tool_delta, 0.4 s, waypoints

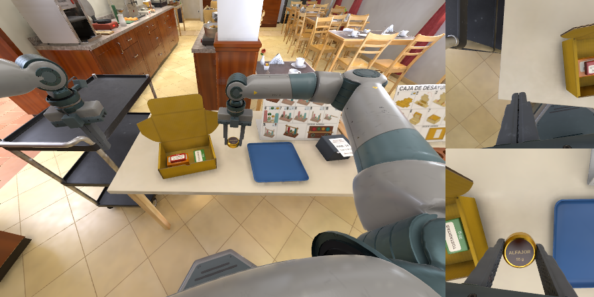R 49 492 480, 0 100 0, 99 0 -12, 55. L -433 407 378, 0 100 0, 97 0 23, 0. Base. Head -15 48. Camera 606, 0 74 67, 100 0 0

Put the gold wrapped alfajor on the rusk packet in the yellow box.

R470338505500500460497 L500499500500500500505 B500500500 E501500
